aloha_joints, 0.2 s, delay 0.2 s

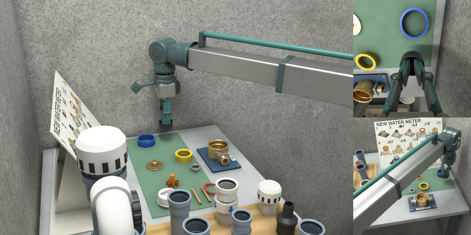R joints 49 92 227 244 0 -92 -50, 656 -706 81, 0 0 -100, 1 -100 0, 15. Torso joints 592. Camera 924 369 594, -25 -87 -42, -96 28 -1
[0.862, 1.602, 0.227, 0.244, 0.003, -1.602, -0.868, 0.15, 0.592]

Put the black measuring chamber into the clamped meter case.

[0.854, 1.633, 0.183, 0.199, 0.003, -1.634, -0.860, 0.15, 0.592]
